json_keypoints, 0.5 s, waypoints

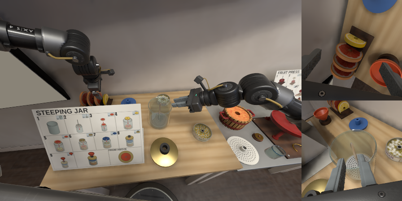R 498 -82 202, 27 78 -56, 94 -33 0, 24. L 577 340 200, 42 23 -88, -86 -21 -46, 110. Base. Head 5 45. Camera 131 7 578, 70 6 -71, 9 -100 0
{"right": {"points": [465.7, -175.5, 269.6, 477.6, -74.3, 202.4, 519.1, -88.8, 202.3]}, "left": {"points": [527.4, 312.6, 306.0, 521.4, 326.5, 170.3, 633.5, 353.4, 230.4]}, "base": [0.0, 0.0, 0.000], "head": [0.091, 0.789]}

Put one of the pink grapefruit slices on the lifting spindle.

{"right": {"points": [466.2, -175.6, 268.3, 478.0, -74.4, 201.2, 519.5, -88.9, 201.0]}, "left": {"points": [578.3, 376.4, 185.0, 558.4, 434.9, 63.3, 674.3, 448.8, 120.4]}}
